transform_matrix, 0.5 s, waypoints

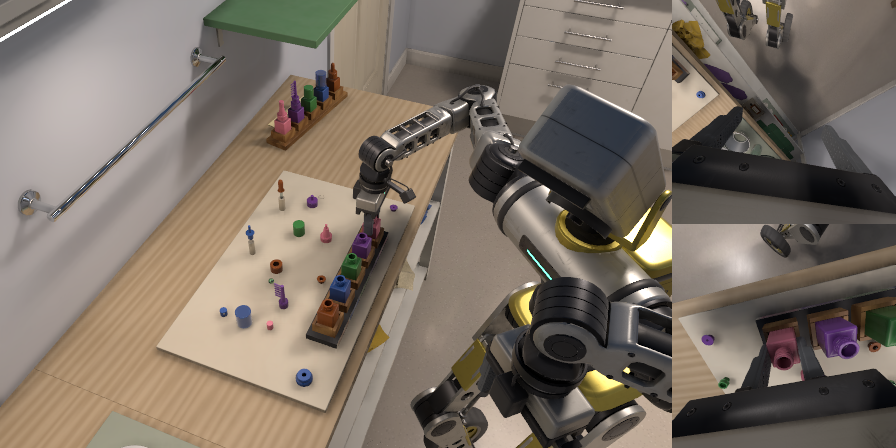R 208 -423 880, 0 0 -100, 67 74 0, 35. L 329 234 1204, 0 0 -100, 0 100 0, 110. Base. Camera 640 445 1837, -26 -66 -70, -94 35 1
right matrix: -0.743 0.670 -0.002 0.208 0.670 0.743 -0.002 -0.423 0.000 -0.003 -1.000 0.880; gripper: 0.035
left matrix: -1.000 0.000 0.000 0.329 0.000 1.000 -0.001 0.234 0.000 -0.001 -1.000 1.204; gripper: 0.110
base: 0.000 0.000 0.000

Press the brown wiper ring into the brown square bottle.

right matrix: -0.743 0.670 -0.002 0.208 0.670 0.743 -0.002 -0.423 0.001 -0.003 -1.000 0.886; gripper: 0.049
